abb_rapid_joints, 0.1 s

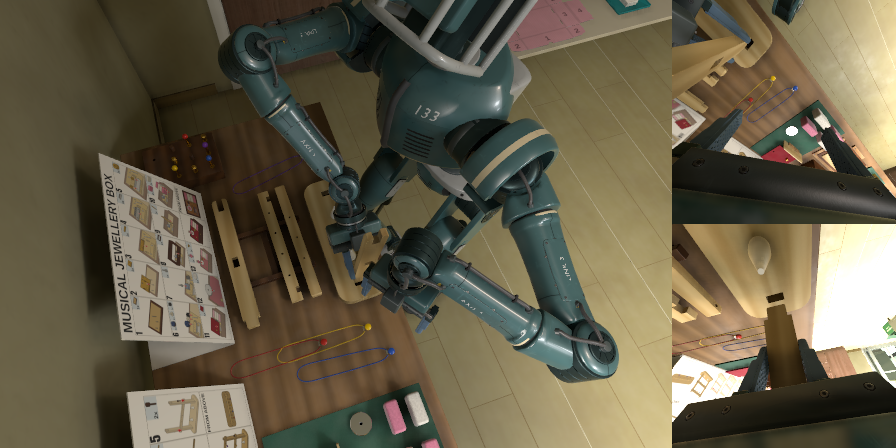R joints 111 -5 -125 115 47 -26 76, 312 153 120, 15 58 -80, -97 26 1, 39. L joints 69 71 -51 135 91 -107 81, 336 282 243, 13 5 -99, -35 94 0, 110. Torso joints 366. Base. Camera 547 435 1097, -23 -38 -90, -84 54 -2
T_ROB_R: MoveAbsJ [111.3,-4.5,-124.7,115.0,47.1,-26.3,76.5], vmax, fine, tool0;
T_ROB_R: g_MoveTo 39.3;
T_ROB_L: MoveAbsJ [69.1,70.9,-50.7,135.1,90.7,-107.4,81.2], vmax, fine, tool0;
T_ROB_L: g_MoveTo 110.0;
Set_torso [365.6];
Set_base [0.0,0.0,0.0];

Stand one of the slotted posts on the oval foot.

T_ROB_R: MoveAbsJ [110.9,-4.7,-125.0,114.8,46.6,-26.3,76.8], vmax, fine, tool0;
T_ROB_R: g_MoveTo 29.6;
T_ROB_L: MoveAbsJ [69.3,70.8,-50.6,135.0,90.9,-107.6,81.2], vmax, fine, tool0;
Set_torso [364.7];
Set_base [0.0,-0.1,0.0];
